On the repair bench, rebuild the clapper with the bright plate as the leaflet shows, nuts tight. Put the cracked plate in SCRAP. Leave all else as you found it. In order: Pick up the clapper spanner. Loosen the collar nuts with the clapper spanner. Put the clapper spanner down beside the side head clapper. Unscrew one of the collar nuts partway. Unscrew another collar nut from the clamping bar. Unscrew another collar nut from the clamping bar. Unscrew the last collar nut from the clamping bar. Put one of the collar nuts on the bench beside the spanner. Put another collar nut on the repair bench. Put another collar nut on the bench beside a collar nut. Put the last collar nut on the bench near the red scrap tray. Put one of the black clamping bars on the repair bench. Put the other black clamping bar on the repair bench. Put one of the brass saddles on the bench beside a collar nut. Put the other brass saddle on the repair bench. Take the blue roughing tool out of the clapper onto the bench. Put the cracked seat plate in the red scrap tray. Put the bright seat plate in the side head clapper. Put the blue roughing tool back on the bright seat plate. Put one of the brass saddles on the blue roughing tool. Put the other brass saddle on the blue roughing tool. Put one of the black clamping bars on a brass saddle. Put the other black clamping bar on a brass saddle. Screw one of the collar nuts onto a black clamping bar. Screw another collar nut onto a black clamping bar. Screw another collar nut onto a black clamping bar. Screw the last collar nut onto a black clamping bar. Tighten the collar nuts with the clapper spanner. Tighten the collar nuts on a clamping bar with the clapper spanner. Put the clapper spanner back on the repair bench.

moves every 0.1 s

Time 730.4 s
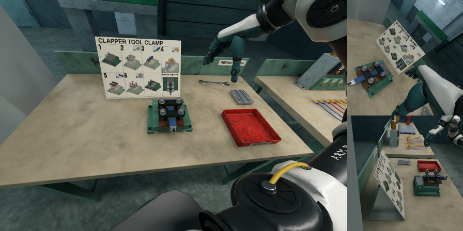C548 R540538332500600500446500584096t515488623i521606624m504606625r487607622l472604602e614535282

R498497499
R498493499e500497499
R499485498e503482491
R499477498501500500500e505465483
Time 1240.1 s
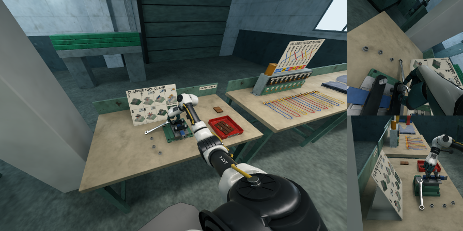C540 R500644400498597524400499496015t515526624i515568625m506543574r490540566l478539560e541607316

hold
hold
Rt500504501i499497501
hold
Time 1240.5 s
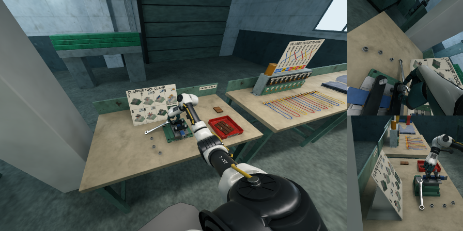C540 R500644400498597524400499496013t515527625i515567626m506543574r490540566l478539560e541607316

Rt500504500i500496500
Rt500506500i501493500
Rt500506500
Ri500499500
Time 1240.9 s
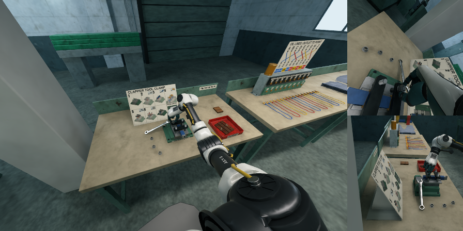C540 R500644400498597524400499496006t515532625i515563626m506544574r490540566l478539560e541607316

Rt501504498i501494498l501500499
Rt501510496i502488496m500500497r500500498l501501498
Rt502516494i503482494r500500497l501500497
Rm500500497r500500497l501500497
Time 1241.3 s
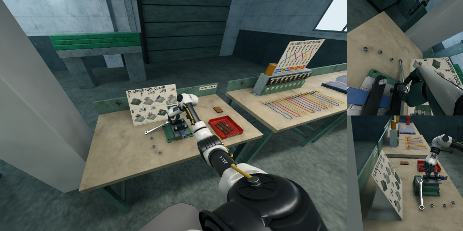C540 R500644400498597524400499496005t515533624i516561626m506544572r490540564l479539557e541607316

R499497498499506500500m500500497r500500497l501500497
R499498499497524500500m500500497r500500497
R498498499495542500500m500500497r500500497l500500498
R499498499493553502500
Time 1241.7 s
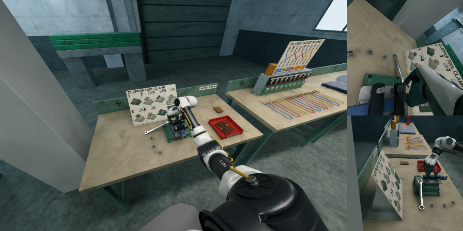C540 R500644400506598518406500533005t514533624i516561626m506544568r490540560l479539554e541611312

R499498500492556504500m500500497r500501497l500500498
R500498501492557507500
R500498501493558510500
R501498500494559512500t504516495i502485495m500500497r500501498l500501499
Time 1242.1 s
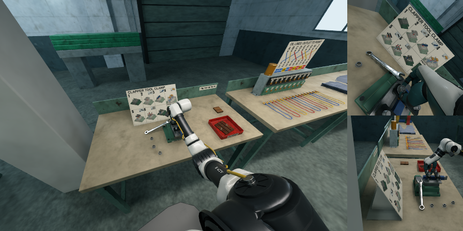C540 R501644401504600504447499585005t514532624i516561625m506544566r490541558l479539553e535617306

R501498499496560513500
R501499498499560513500
R501499497502560513500m500501499r499501499l500501499
R500499497504559511500
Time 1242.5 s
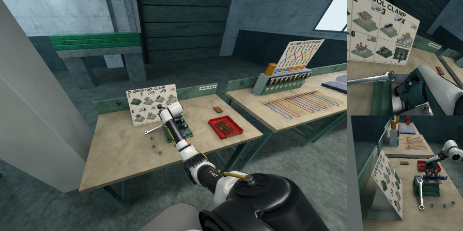C540 R501644400485599506534499594006t513532624i516560625m506545563r490542556l478541552e526620302

R499499497504560508500
R497499497504560505500
R497499498504558503500t506517495r500501500l500501500
R497498499503551501500
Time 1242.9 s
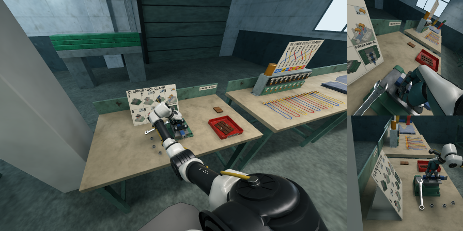C540 R501644400489597522591500542006t513532624i516561626m507545563r490542556l478542551e512615304

R497498499501543500500
R497498500500537500500
R498498500500528500500t508516495
R499498500500516500500
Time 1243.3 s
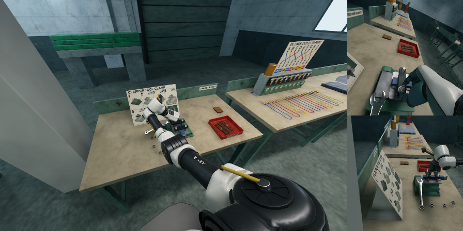C540 R501644400500597525600500499005t513532624i516561626m507545563r490543556l478542551e503600312

hold
hold
hold
R500497501500495500500t504508498i501492498
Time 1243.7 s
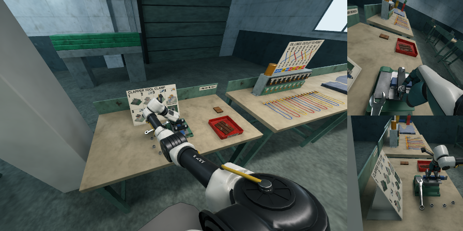C540 R501644400501597525600500497006t514532624i516561626m507545563r490543556l478542551e502598313

R500498501500488500500t499500500i500500501
R501498501500476500500t500498500i500502500
R502498500499466500500t500496500i500503499
R502498499499458499500t501494500i500506499m500500502r500499502l500499501
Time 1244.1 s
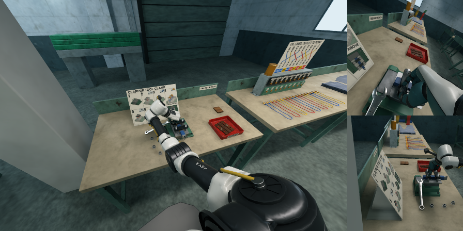C540 R501644400492597523595500531010t514529624i516564626m507545563r490543556l478542551e507608307

R502498499498452498500t501494500i499505499m500497504r500498504l501497503
R501498500497446497500t501497500i499503500m500498507r500499503l500499503
R501498501496443495500t501500500m500499507r500499506l501499505
R500498501496442493500m500500503l501499504
